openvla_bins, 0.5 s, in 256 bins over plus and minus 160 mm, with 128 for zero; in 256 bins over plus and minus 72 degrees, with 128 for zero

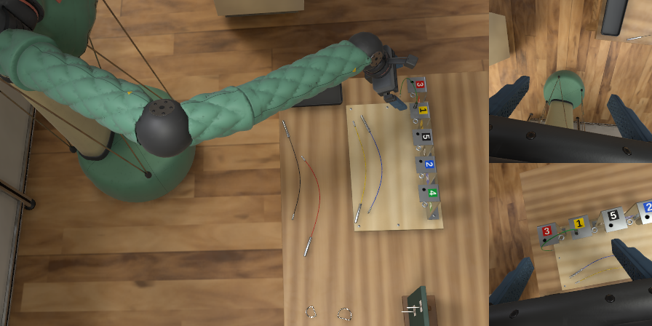R 398 -199 1517, 59 28 76, 0 94 -34, 110. L 7 -497 1567, 11 34 93, -12 94 -32, 110. Camera 1694, -11 -34 -93

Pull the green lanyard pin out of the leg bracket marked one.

148 143 151 128 128 128 124 128 128 128 128 128 128 255
